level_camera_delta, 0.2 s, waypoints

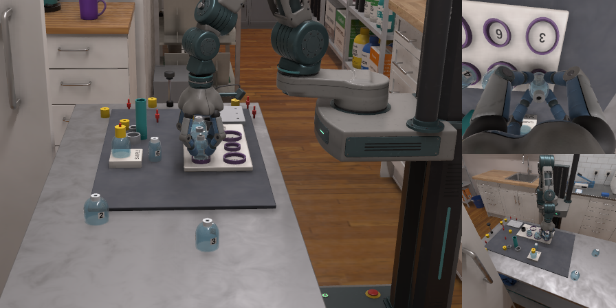R -64 680 1716, 0 100 0, -59 0 -80, 32, tips 0 -26 156, 26 0 156, 0 25 156, -25 0 157. Camera 743, 1 38 93, 100 -2 0

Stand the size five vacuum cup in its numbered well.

R500506501500500500485t500502499i496500498m500496498r504500498
